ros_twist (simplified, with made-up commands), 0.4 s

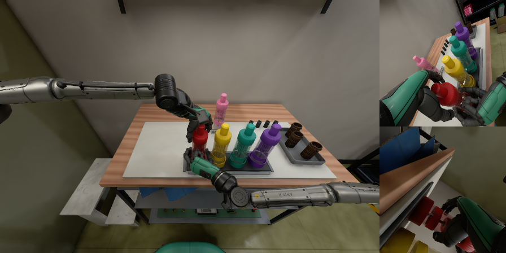R 438 -37 97, 99 0 -12, 0 100 -1, 50, tips 16 14 124, 23 79 125, 6 79 125, -10 43 56, -22 41 51. L 445 -33 192, 0 0 -100, -67 75 0, 70, tips 15 -5 125, 24 -89 125, 7 -89 125, -9 -41 66, -21 -39 60. Base. Head 0 38. Camera 117 0 521, 75 0 -67, 0 -100 0

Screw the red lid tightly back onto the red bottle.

right_twist: {linear: {x: 0.000, y: 0.000, z: 0.000}, angular: {x: 0.00, y: 0.00, z: 0.00}}
right_gripper: {position: 0.035}
right_thumb: {thumb_x: 0.000, thumb_y: 0.000, thumb_z: 0.000}
right_index: {index_x: 0.000, index_y: 0.000, index_z: 0.000}
right_middle: {middle_x: 0.000, middle_y: 0.000, middle_z: 0.000}
right_ring: {ring_x: 0.000, ring_y: 0.000, ring_z: 0.000}
right_little: {little_x: 0.000, little_y: 0.000, little_z: 0.000}
left_twist: {linear: {x: 0.003, y: -0.004, z: 0.000}, angular: {x: 0.00, y: -0.02, z: 1.94}}
left_gripper: {position: 0.070}
left_thumb: {thumb_x: 0.000, thumb_y: 0.000, thumb_z: 0.000}
left_index: {index_x: 0.000, index_y: 0.000, index_z: 0.000}
left_middle: {middle_x: 0.000, middle_y: 0.000, middle_z: 0.000}
left_ring: {ring_x: 0.000, ring_y: 0.000, ring_z: 0.000}
left_little: {little_x: 0.000, little_y: 0.000, little_z: 0.000}
cmd_vel: {linear: {x: 0.000, y: 0.000}, angular: {z: 0.000}}
head: {pan: 0.00, tilt: 0.00}
